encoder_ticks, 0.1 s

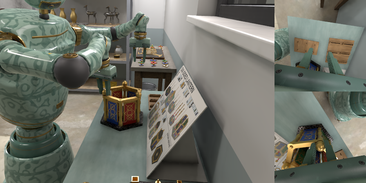R joints 104 20 -86 122 121 -106 -119, 392 -7 156, 3 12 -99, -97 24 1, 25. L joints 92 67 -58 115 148 -141 -164, 471 341 222, 0 0 -100, 100 8 0, 41. Torso joints 185. Base. Camera 709 -823 516, -19 91 -38, 98 22 3
3231,2270,1072,3442,3423,842,689,25,3099,2807,1385,3351,3733,439,186,41,185,0,0,2048

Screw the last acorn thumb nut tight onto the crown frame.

3305,2250,1005,3452,3402,900,1027,19,3099,2807,1385,3350,3734,439,185,41,184,0,0,2048
